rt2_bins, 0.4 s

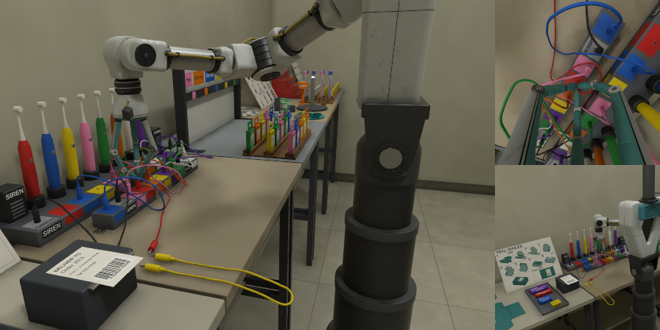R 573 -142 73, 1 0 -100, 100 -1 1, 1, tips 0 -5 199, 6 4 199, -7 4 199. Base. Camera 46 644 391, 28 -91 -31, -96 -29 -1

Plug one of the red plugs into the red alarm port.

0 128 128 131 128 128 128 253 128 126 128 130 129 128 126 129 129 128 128 128
